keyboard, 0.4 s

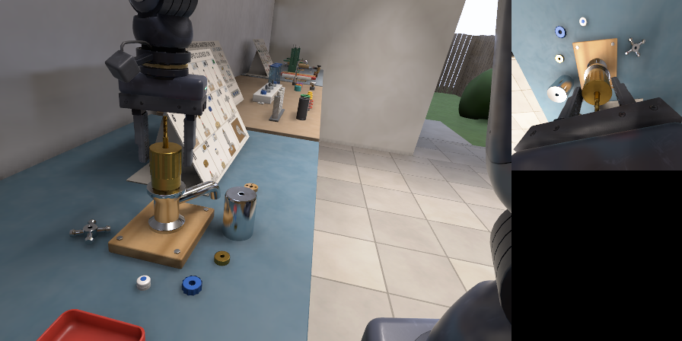R -117 189 437, 0 100 0, -100 0 0, 56. Camera 1194, 4 42 91, 99 -11 0

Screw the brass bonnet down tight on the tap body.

> q41
